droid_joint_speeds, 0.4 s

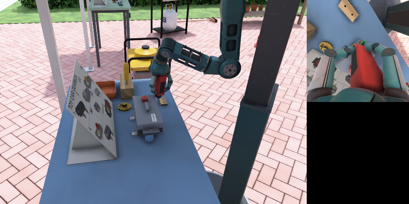R joints -24 -15 127 -34 -89 -127, 323 44 143, 0 0 -100, -82 57 0, 35, tips 0 -17 150, 26 15 152, -26 15 153. Torso joints 832. Base. Camera -162 962 727, 41 -74 -54, -87 -50 1

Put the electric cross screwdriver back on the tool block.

[0.09, -0.08, 0.09, 0.04, 0.04, -0.08, 0.86, 0.000, 0.000, 0.000, 0.000, 0.000, 0.000, 0.000, 0.000, 0.000, 0.000, 0.000, 0.000, 0.000]
